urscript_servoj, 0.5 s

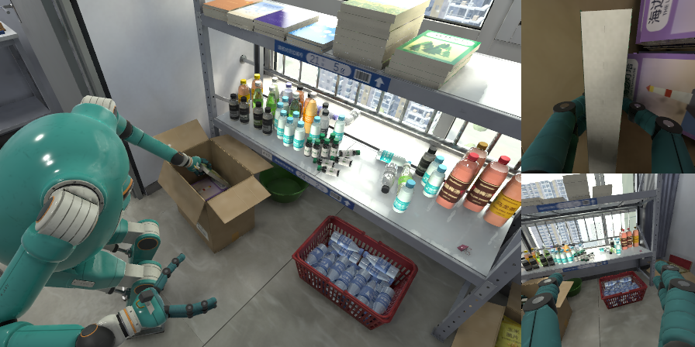R joints -15 18 54 138 121 -48 32, 331 -386 794, 91 41 -7, 40 -91 -9, 126, tips 0 -75 146, 12 74 147, -12 74 147. L joints 21 51 -22 72 -22 -24 95, 438 549 337, 64 31 -71, -65 -29 -71, 15, tips 0 26 146, 12 -6 146, -12 -6 146. Torso joints 253. Base. Camera 390 -797 1511, 19 71 -68, 97 -26 0
servoj([-0.2546, 0.3064, 0.9426, 2.4104, 2.1042, -0.8456, 0.5543]) # right
rq_move(0) # right
set_thumb([0.000, -0.075, 0.146]) # right
set_index([0.012, 0.074, 0.147]) # right
set_middle([-0.012, 0.074, 0.147]) # right
servoj([0.3692, 0.8950, -0.3812, 1.2641, -0.3777, -0.4106, 1.6612]) # left
rq_move(225) # left
set_thumb([0.000, 0.026, 0.146]) # left
set_index([0.012, -0.006, 0.146]) # left
set_middle([-0.012, -0.006, 0.146]) # left
set_torso([0.253])
set_base([0.000, 0.000, 0.0000])

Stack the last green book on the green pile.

servoj([-0.2544, 0.3057, 0.9430, 2.4091, 2.1055, -0.8470, 0.5529]) # right
servoj([0.2876, 0.9691, -0.3646, 1.4329, -0.3145, -0.4936, 1.6469]) # left
rq_move(255) # left
set_thumb([0.000, -0.004, 0.132]) # left
set_index([0.012, 0.013, 0.136]) # left
set_middle([-0.012, 0.013, 0.135]) # left
